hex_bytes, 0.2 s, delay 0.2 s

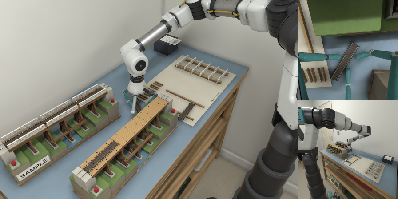R -50 833 855, 0 100 0, -95 0 -32, 47, tips 0 -30 168, 26 15 167, -26 15 168. Base. Camera 817, 0 66 75, 100 0 0

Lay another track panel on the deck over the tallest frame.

7FF802812800800800BAB800800800800800800800800800800800800
